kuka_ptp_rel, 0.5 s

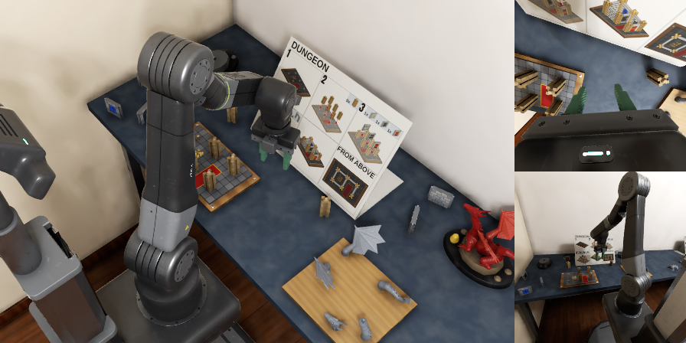R joints -20 26 102 0 52 -2, 455 75 121, 0 1 -100, 36 -93 -1, 53. Torso joints 416. Base. Camera -191 -606 1271, 40 47 -79, 75 -66 -1

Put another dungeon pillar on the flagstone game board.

PTP_REL {A1 17.53, A2 4.42, A3 -5.04, A4 0.23, A5 0.72, A6 -31.41}
